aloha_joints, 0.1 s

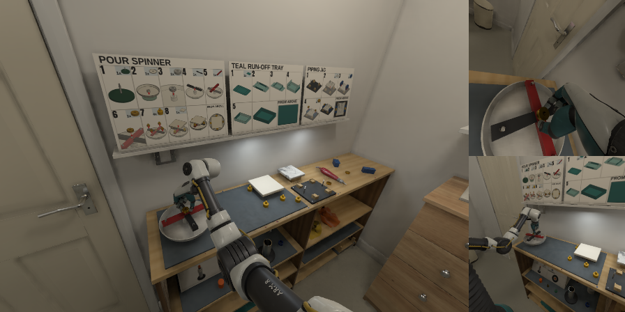R joints 52 10 73 34 -95 -38, 635 -239 105, 0 0 -100, 72 69 0, 15, tips 14 26 125, 15 67 126, 7 44 74, -10 40 66, -21 39 59. Torso joints 345. Base. Head -38 24. Camera 86 -61 618, 71 -56 -44, -61 -79 2
[0.901, 0.182, 1.276, 0.598, -1.663, -0.671, 0.16, 0.014, 0.026, 0.125, 0.015, 0.067, 0.126, 0.007, 0.044, 0.074, -0.010, 0.040, 0.066, -0.021, 0.039, 0.059, 0.345, 0.000, 0.000, 0.000, -0.655, 0.419]

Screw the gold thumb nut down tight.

[0.795, 0.085, 1.439, 0.239, -1.570, -0.220, 0.00, 0.016, 0.033, 0.123, 0.016, 0.060, 0.124, 0.007, 0.044, 0.073, -0.010, 0.040, 0.064, -0.021, 0.039, 0.058, 0.345, 0.000, 0.000, 0.000, -0.655, 0.420]
